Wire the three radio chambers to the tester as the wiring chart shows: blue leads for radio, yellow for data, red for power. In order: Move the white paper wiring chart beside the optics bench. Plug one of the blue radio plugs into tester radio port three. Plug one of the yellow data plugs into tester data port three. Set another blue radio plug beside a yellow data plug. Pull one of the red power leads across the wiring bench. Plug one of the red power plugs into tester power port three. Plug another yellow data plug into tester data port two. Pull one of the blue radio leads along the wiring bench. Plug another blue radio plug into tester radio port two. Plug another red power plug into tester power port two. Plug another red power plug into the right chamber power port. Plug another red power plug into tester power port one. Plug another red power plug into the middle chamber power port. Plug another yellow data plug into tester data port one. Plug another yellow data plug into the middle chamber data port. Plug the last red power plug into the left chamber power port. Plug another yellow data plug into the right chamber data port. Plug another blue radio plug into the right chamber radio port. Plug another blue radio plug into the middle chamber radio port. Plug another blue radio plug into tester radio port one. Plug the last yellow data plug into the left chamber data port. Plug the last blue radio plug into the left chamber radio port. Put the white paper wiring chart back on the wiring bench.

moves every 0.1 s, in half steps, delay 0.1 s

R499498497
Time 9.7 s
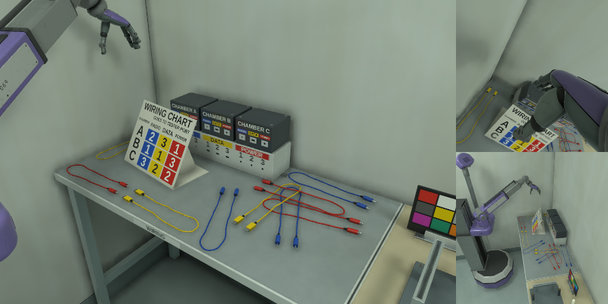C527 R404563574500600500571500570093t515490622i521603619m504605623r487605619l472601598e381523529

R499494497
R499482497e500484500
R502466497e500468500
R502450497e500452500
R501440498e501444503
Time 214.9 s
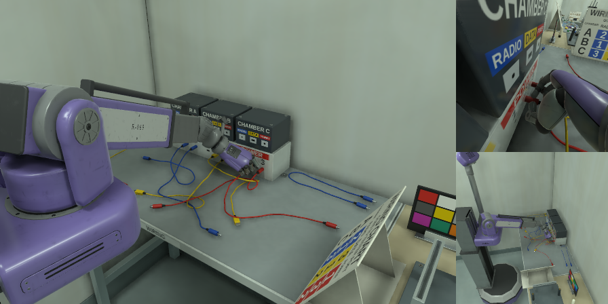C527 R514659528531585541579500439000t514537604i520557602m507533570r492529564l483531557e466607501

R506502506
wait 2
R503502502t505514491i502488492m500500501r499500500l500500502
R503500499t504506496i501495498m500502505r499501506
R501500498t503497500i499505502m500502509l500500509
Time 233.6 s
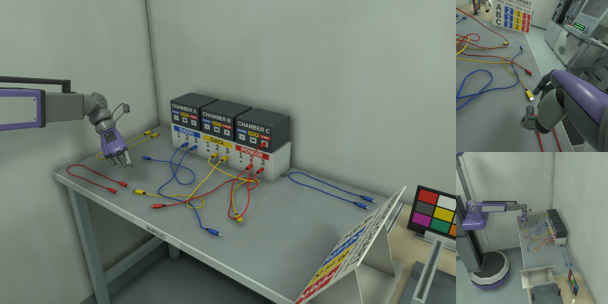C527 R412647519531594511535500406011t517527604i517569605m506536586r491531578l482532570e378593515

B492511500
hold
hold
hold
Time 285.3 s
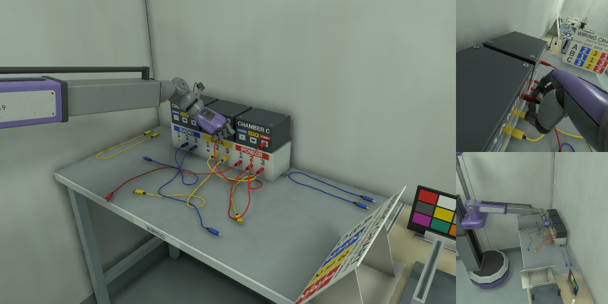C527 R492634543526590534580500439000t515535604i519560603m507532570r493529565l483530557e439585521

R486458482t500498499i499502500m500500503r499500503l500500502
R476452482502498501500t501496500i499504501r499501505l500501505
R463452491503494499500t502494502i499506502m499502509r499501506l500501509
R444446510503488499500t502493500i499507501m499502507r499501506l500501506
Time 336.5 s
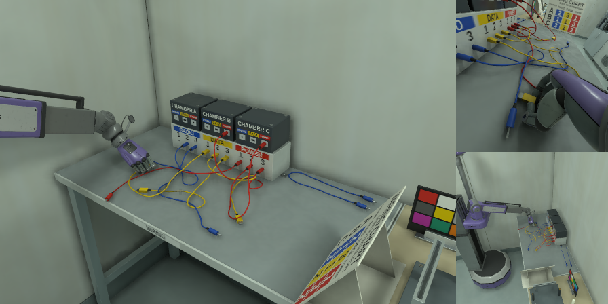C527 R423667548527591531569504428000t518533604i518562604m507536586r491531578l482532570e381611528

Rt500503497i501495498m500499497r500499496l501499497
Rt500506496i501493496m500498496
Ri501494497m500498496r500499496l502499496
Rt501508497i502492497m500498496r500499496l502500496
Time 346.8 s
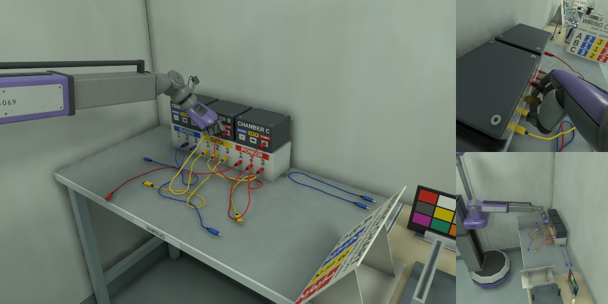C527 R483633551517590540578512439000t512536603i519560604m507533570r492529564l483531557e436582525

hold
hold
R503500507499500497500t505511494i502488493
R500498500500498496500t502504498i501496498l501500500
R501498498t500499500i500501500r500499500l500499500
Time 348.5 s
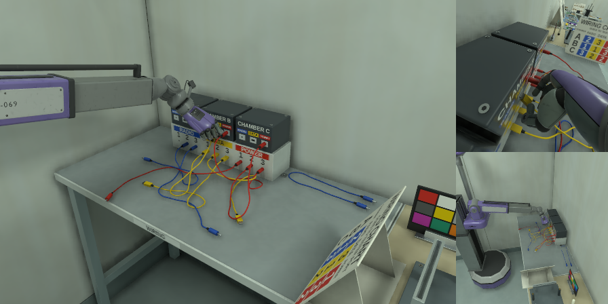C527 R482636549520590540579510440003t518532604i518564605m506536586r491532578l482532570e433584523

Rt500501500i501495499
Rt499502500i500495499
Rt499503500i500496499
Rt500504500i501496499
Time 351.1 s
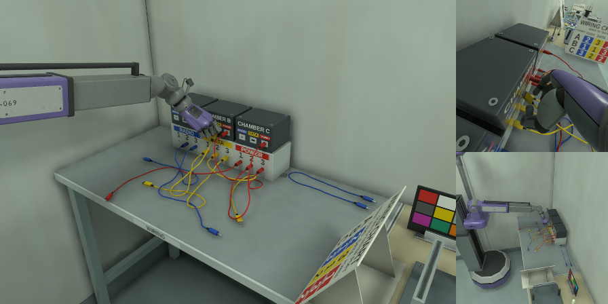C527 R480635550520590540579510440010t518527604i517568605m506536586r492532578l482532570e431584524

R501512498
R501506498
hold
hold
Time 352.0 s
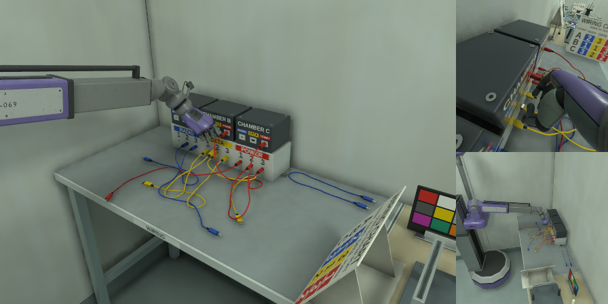C527 R480637551520590540579510440002t517532604i518563605m506536586r492532578l482533570e431586525

Rt500502500i500495499
Rt500503500i500496499
Rt500504500i500496499
Ri501496499
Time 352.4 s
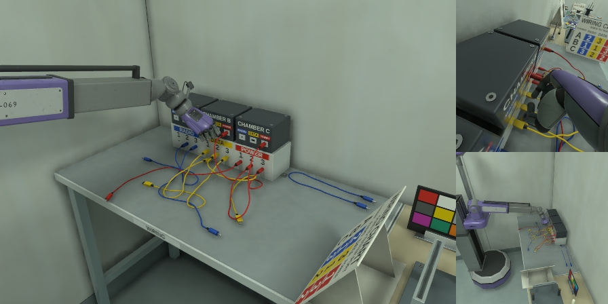C527 R480637550520590540579510440000t517535604i519557603m506536586r492532578l482533570e431586525

Rt501504500i501496499
Rt500503500
Rt500504500i500498500
hold
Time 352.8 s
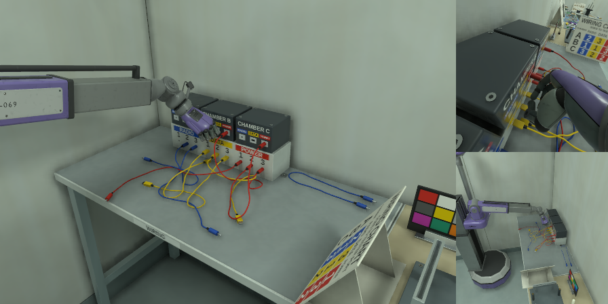C527 R480637551520590540579510440000t517539605i520553602m506536586r492532578l482533570e431586525

Rt500503500
R499498497t500503499
Rt500503499
R501496494t500499499i500499499
R504492490t501503497i501495497m500500499r500499498l501500499
R507486488t502508493i502491493m500498496r500499496l501499497
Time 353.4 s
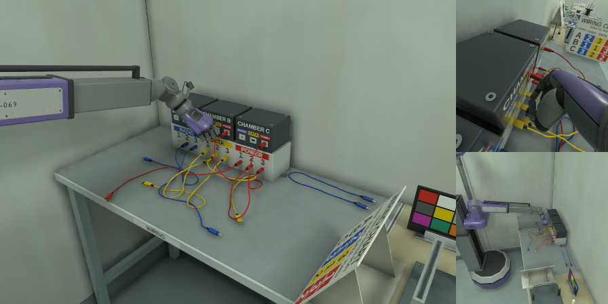C527 R480637550520590540579510440000t517541604i520553603m506536586r492532578l482533570e432585524

R508484491t502514490i503487490m500498496r500499496l501499496
R509488494t502515489m500498496r500499496l501499496
Rt502514490m500498496r500499496l502499496
R502496497m500499496r500499496l501500496
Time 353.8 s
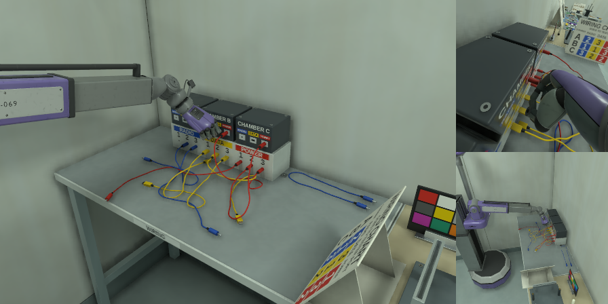C527 R482635549520590540579510440000t517542603i520551601m507533581r492530573l483531565e433584523

Rm500499496r500499496l501500496
Rm500499496r500499496l501500496
hold
Rt502508495i501495496m500500501r499500500l501500501
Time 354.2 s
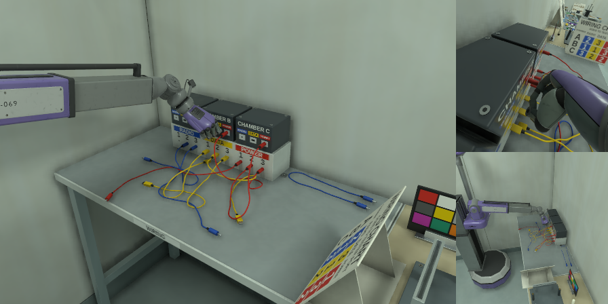C527 R482635549520590540579510440000t517542603i520551601m507532576r492529569l484531560e433584523

Rt501496500i499507501m500501505r499502504l500500503
R495494492t499488502i497516504m500504509r500502506l499501509
R491488487t499486502i498516504m500504508r500502507
R485482479t500491501i498510503l499501505
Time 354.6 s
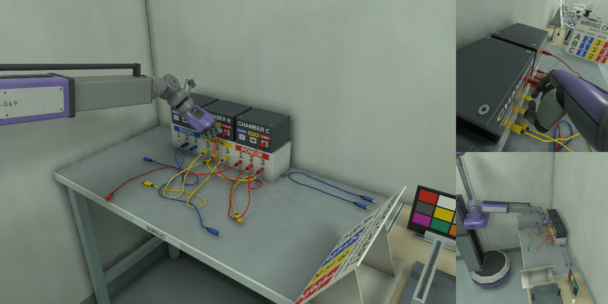C527 R481634548520590540579510440003t517532604i518564605m507535585r492531576l483531567e432583522

R481480474t500495500i499504501l499500502
R484484476t501498500l499501502
R491490485l500501503
hold
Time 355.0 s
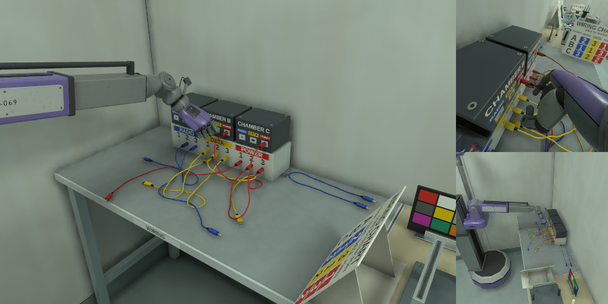C527 R478632544520589540579510440010t518528604i517568605m507536586r491532578l482532570e429581518

hold
hold
R491492487t499501499i500498499
R483486478t500505498i501494497m500499498r500499497l500500499
R472490473499502497500t500501499i500498499m499500500r500500499l500500501
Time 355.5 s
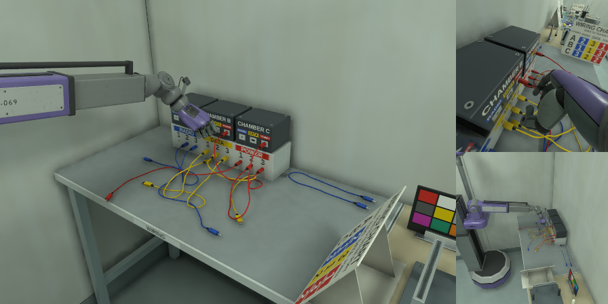C527 R477631542520590540579510440007t517529603i518566604m507536586r491532578l482532570e428580516

R469504474499504494500t501505499i501495499m500499498r500499497l501500499
R471532470496504491500t500499501i500502501m500500502r500500501l500500501
R482554465495502490500
R497562470495500492500r500500501
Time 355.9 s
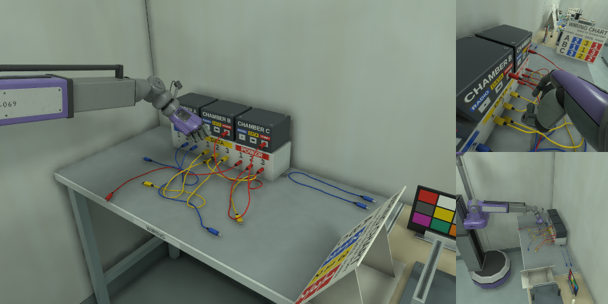C527 R472636537525589538578504438005t518530603i518565604m506536587r491531578l482532570e421585513

R507558478496498495500
R510542488498498496500
R508528491r500500499
R506516494
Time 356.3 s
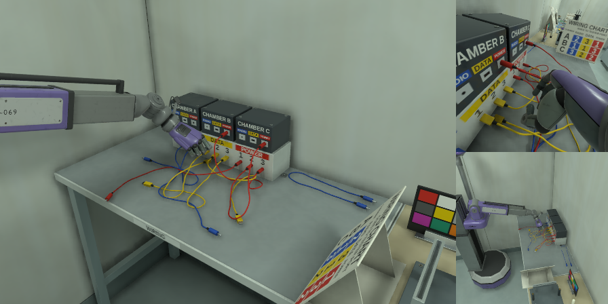C527 R473645534527589536579501439006t518530604i518566605m506536587r491531579l482532570e421594511

R505508496
R502502497498498499500
hold
hold
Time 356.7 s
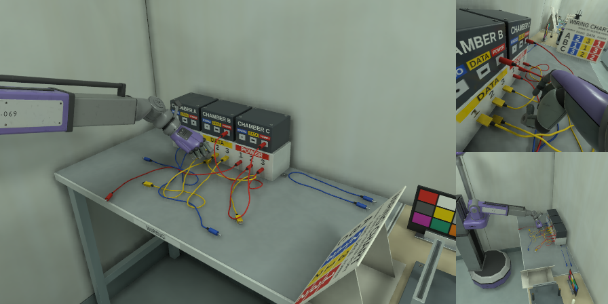C527 R474646534527589536580500440006t518530604i518566605m506536587r491531578l482532570e422595510

hold
R483496489497502505500t500503500i500497500
R463496479493504512500t500502500i500498500m500500499l501500500
R437510465488506516500t501507497i501493497m500499497r500499496l501500498
R421526457487506518500t500501500i500499500m500501500r500500499l501500500
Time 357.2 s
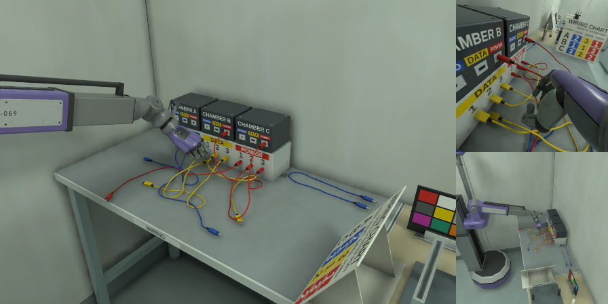C527 R469646531524592533579502438003t518532604i518564604m506536587r492531578l482532570e418594510

R419534456488504516500t500503499i500496499m500500499r500500499l501500500
R428534460489504514500t499498502i499502502m500501501r500500501l500501502
R446528469493504512500
R462518478495502508500t500498501i500502501
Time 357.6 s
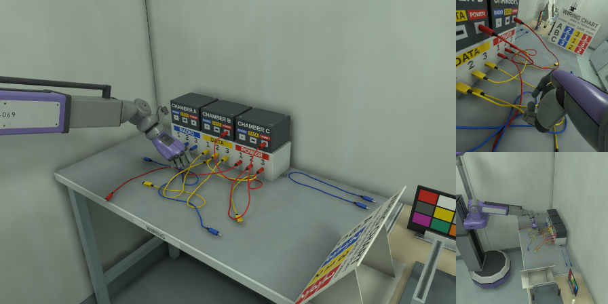C527 R454653524516596525576504435000t517534603i518562604m507536586r492531578l482532570e409597506

R478510486
R488506493
R496502495
hold
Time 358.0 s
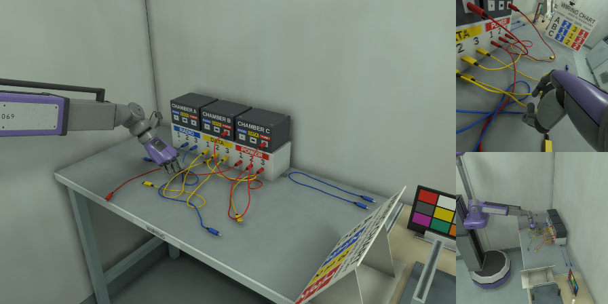C527 R450655521513596523576505435002t518533604i519563605m507536586r492531578l482532571e407598505

R499498497
hold
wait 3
R505514508499504502500
R509530515499508502500
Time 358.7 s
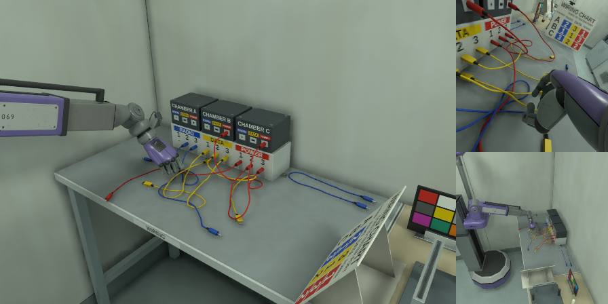C527 R450656522513596523575505434002t518533604i519563605m507536586r492531578l482532571e407598506

R512540519499508502500
R510534514
R507526507
R503518502
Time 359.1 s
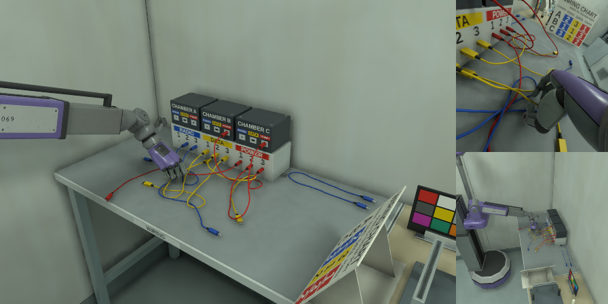C527 R452663525513597522573505432002t518533604i519563605m507536586r492531578l482532571e410604510

hold
hold
hold
R501498498t500503500i500496499
Rt500505500i500495499
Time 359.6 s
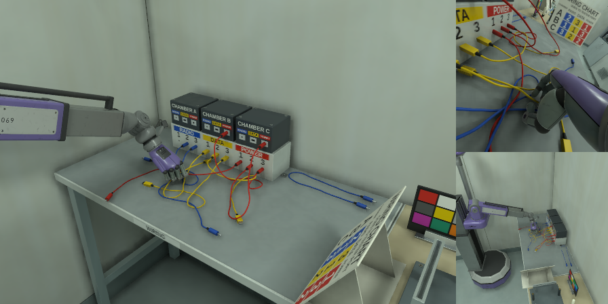C527 R452664525513597522573505432001t518533604i519562605m507536586r492531578l482532571e410606511

Ri501495499
Rt500503500i501495499
Ri501495499
Rt500502500
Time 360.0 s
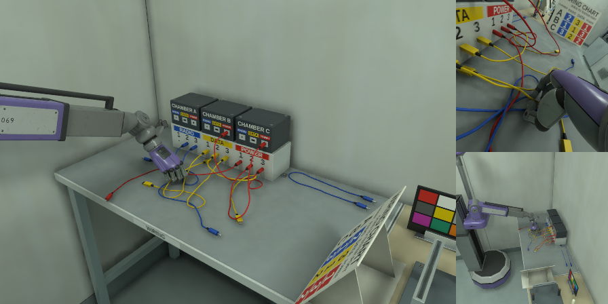C527 R452664525513597522573505432000t518538604i520555604m507536586r492531578l482532571e410606511

Rt500503500i501495498
Rt500503500
Ri500497499
Rt500502498i500496497r500500499l501500499
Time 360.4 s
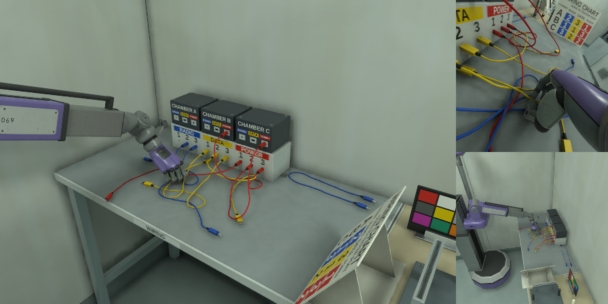C527 R452664525513597522573505432000t518539605i520555604m507536586r492531578l482532571e410606511

R499496494t500505496i501493495m500498496r500499496l501499496
R493490489t501508495i502491493l502499496
R487480480t501508495m500498496r500499496l502499496
R480466468m500498496r500499496l502500496
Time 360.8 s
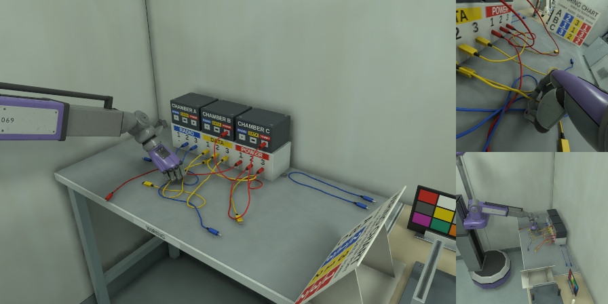C527 R451663523513597522573505432000t518539603i520554603m507535582r492530575l483531566e409604509

R477454462m500498496r500499496l501499496
R474442458m500499496r500499496l501499496
R479450466m500499496r500499496l501499496
Rm500499496r500499496
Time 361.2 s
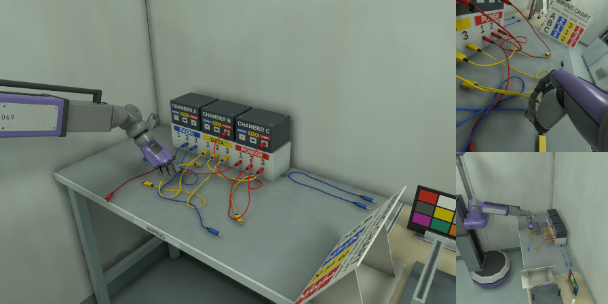C527 R446653517513597522573506432000t518539603i520554603m507533577r492529570l484530561e404595502

R497492493m500499496r500499496l500500498
Rm500499496r500499496
Rm500500497r500500496l500501499
R499494497m500500497l500501499
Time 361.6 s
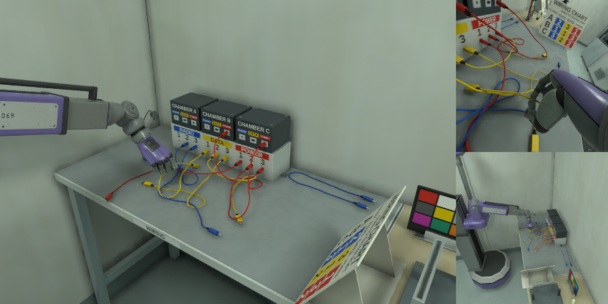C527 R446652516513597522573505432000t518539603i520554603m507532573r492528566l483530558e404595501

R493476489m500501498
R487452480m500501498r500501498
R485430479r500501498
R487420487
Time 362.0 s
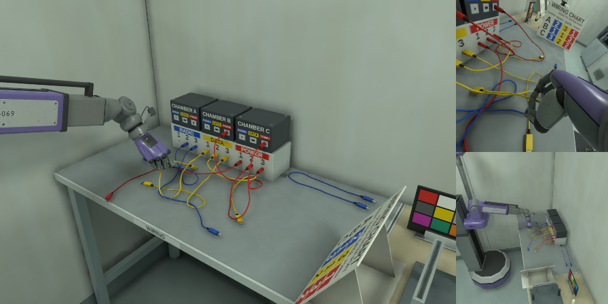C527 R444645513513597522573505432000t518539603i520554603m507533570r492529565l483531557e402588498

R487416501
R488416516
R488420535
R486428548
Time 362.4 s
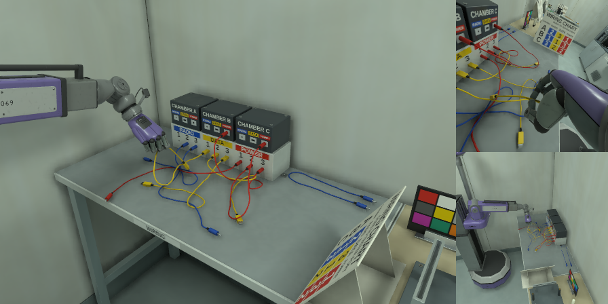C527 R441629516513597522573505432000t518539603i520554603m507533570r492529564l483531557e400575500

R483446560
R478466564
R478488557
R479504546
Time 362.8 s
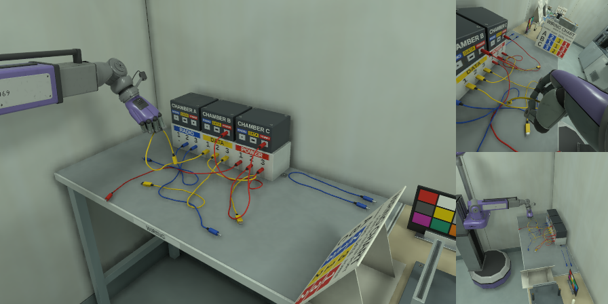C527 R437621528513597522573505432000t518539603i520554603m507533570r492529564l483531557e397569511

R483518527
R484524514
R487530499
R482532487
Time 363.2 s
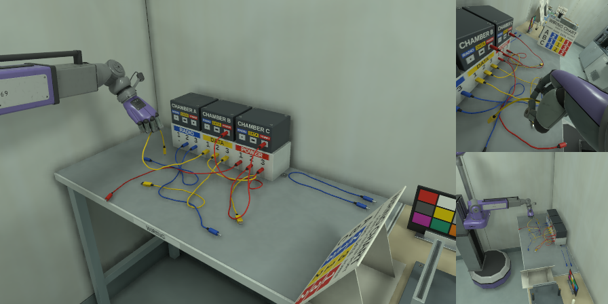C527 R434626532513597522573505432000t518539603i520554603m507533570r492529564l483531557e395573515

R469536466
R453540451
R441548439
R438554437
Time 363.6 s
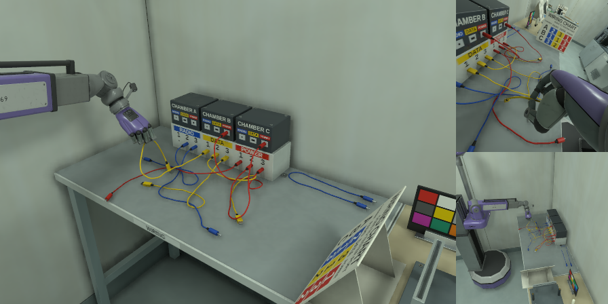C527 R426634524514597522573505432000t518539603i520554603m507533570r492529564l483531557e387579507

R439564438
R442572442
R453574451
R464572459
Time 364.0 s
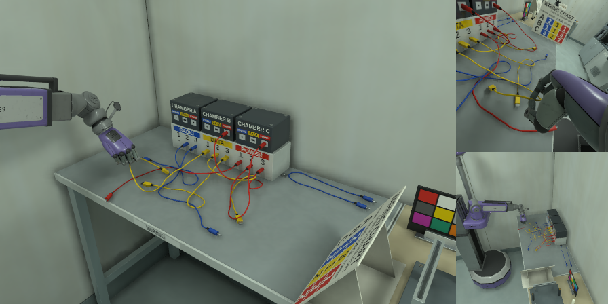C527 R414650513514597522573505432000t518539603i520554603m507533570r492529564l483531557e377590497

R474566470
R484554480
R491540487
R497524493t500507496
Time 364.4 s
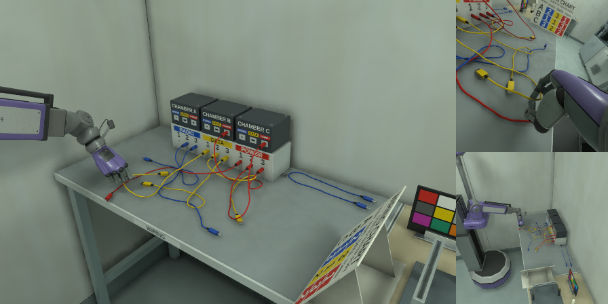C527 R411659510514597522573505432000t518539603i520554603m507533570r492529564l483531557e374599494

R499510497t500502498i500498497m500500504r499500502l500500502
R501502498t499494501i498508501m500501511r499501507l500500509
Rt498487501i497515502m500503511r499500509l500501509
Rt499486502i498516503m500503508r499502510l500501510
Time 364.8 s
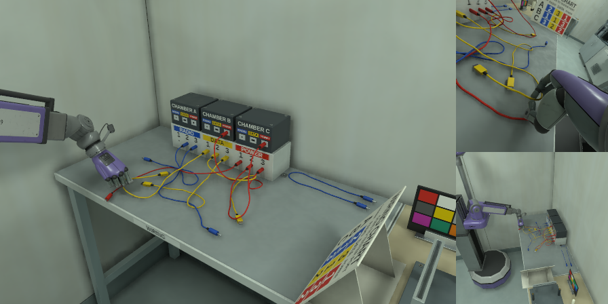C527 R411661509513597522573505432004t517530604i518565604m507535580r491529573l483531565e374600493

Rt500492501m499503505
Rt500497500i499503501
Rm500501502l500501502
Ri500499500m500500502l500501502
hold
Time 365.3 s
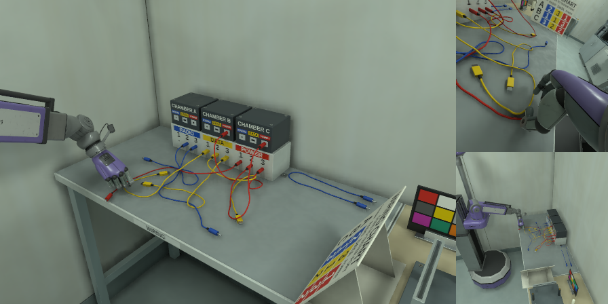C527 R411661509513597522573505432013t517525604i517570606m506536585r491531578l482532570e374600493

hold
Rm500500502
R501498498
R502490501m500500501
R503480502
R512464510
R523456517
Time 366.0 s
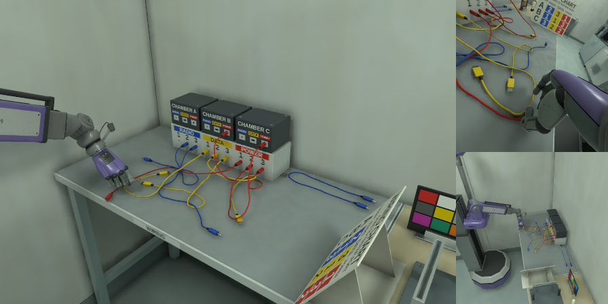C527 R411658510513597522573505432013t517525604i517570606m506536587r491531578l482532570e375598494

R534458528
R542470538
R548488547
R553504552
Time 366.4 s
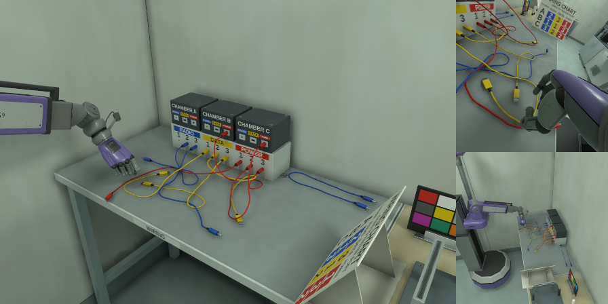C527 R419651517513597522573505432013t517525604i517570606m506536587r491531578l482532570e382593501

R550516548
R543518541
R530514528
R518508516503500499500
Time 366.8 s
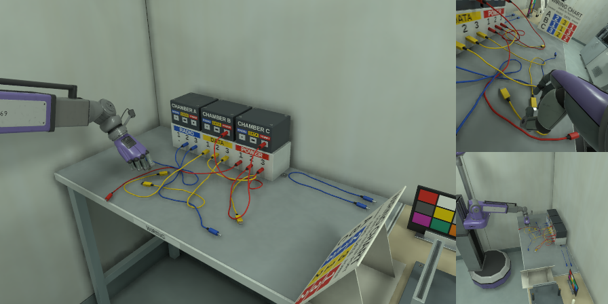C527 R427654525513597521573505432013t517525604i517570606m506536587r491531578l482532570e389596510

R508502505
hold
R501498498
hold
hold
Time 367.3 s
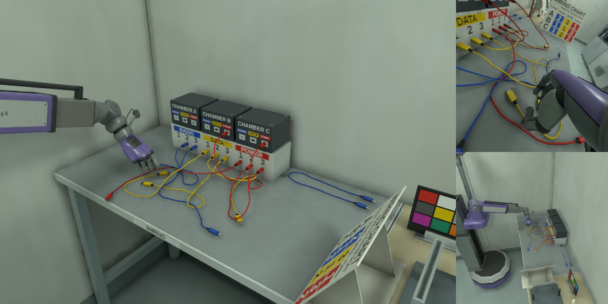C527 R429655527513597523573506432013t517525604i517570606m506536587r491531578l482532570e390597510

hold
R500500500502512497500t500504500i500496500
R501500506504526493500t500502499i500498499
R501502513506544490500t501504499i501495498m500499498r500499497l501500499
R504504517508556486500t501501500i501498500m500500499r500500499l500500501
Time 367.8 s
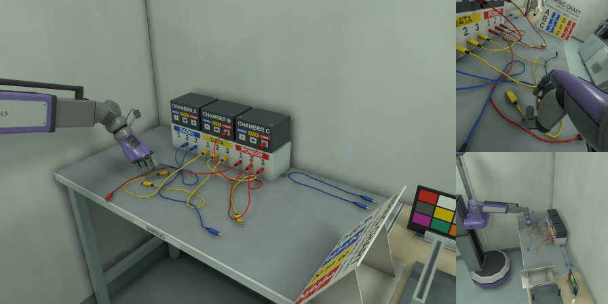C527 R429655528519596522565505424010t517527604i518568605m506536587r491531578l482532570e390598515

R504504517507556485500i500499500l500500501
R504504517504548486500t500503499i500496499m500500498r500500497l501500499
R503502511502536489500t500501500i499500500m500500501r501500500l500501501
R503502507501526494500
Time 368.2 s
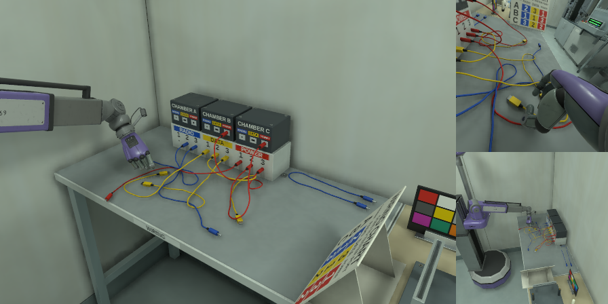C527 R430656531536592516534503406005t518530603i518564604m506536585r491531577l482532569e391602526

R501500503502516497500i500502501r500500501
R502500501501508498500
hold
R501498498
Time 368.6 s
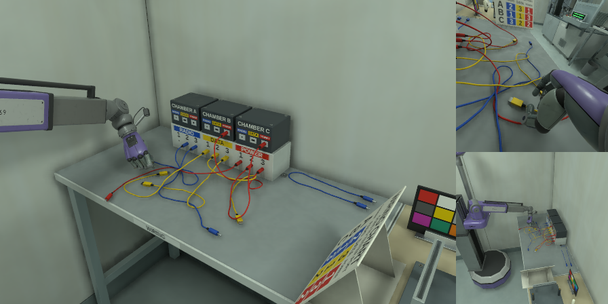C527 R430656532539591514526504404006t518530604i518566605m506536587r491531578l481533570e392602529

hold
hold
R518516502500498500500
R535532505500496500500
R535540505
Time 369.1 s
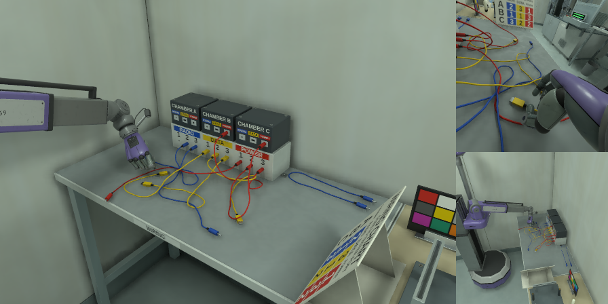C527 R434659532538591514527503404006t518530604i518566605m506536587r491531578l481533570e395605529

R523536505
R509532501
R506528499t500501500i500498499
R502518497t500505500i500495499
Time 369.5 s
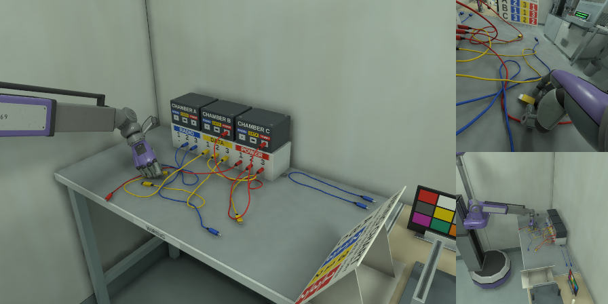C527 R436666533538591514528503404006t518530604i518566605m506536587r491531578l481533570e397611530

R501508498
Ri500496500
R501504498i500496500
Rt499501500i500501501
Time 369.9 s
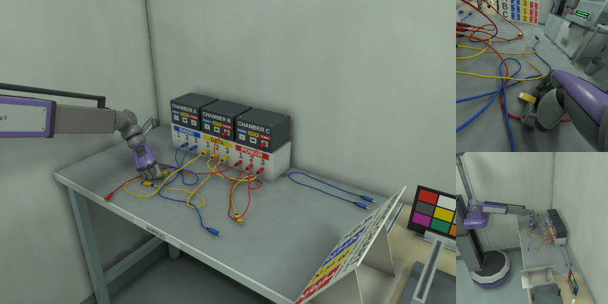C527 R436667533538591515528504404001t518532604i519561604m506536587r491531578l481533570e397612530

Rt499503498i500497499m500500499r500500498l501499499
Rt500507497i501494497m500498496r500499496l501499497
Rt500509496i502491496r500499496l502499496
Rm500498496r500499496l502499496
